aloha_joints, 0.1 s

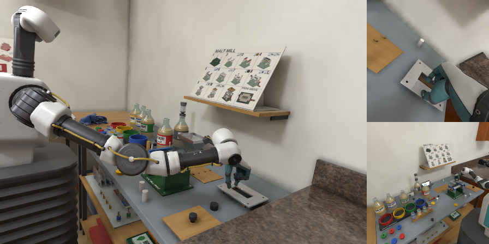R joints 58 41 42 -137 69 149, 642 -494 56, 1 0 -100, 100 0 1, 14, tips 15 26 124, 15 67 126, 7 44 74, -10 40 66, -21 39 60. Torso joints 279. Base. Camera -60 -987 471, 63 74 -22, 77 -63 8
[1.010, 0.718, 0.741, -2.398, 1.202, 2.599, 0.14, 0.015, 0.026, 0.124, 0.015, 0.067, 0.126, 0.007, 0.044, 0.074, -0.010, 0.040, 0.066, -0.021, 0.039, 0.060, 0.279, 0.000, 0.000, 0.000]

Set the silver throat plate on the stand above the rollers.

[1.006, 0.721, 0.744, -2.393, 1.202, 2.599, 0.15, 0.015, 0.027, 0.124, 0.015, 0.067, 0.126, 0.007, 0.044, 0.074, -0.010, 0.040, 0.065, -0.021, 0.039, 0.060, 0.279, 0.023, 0.019, -0.052]
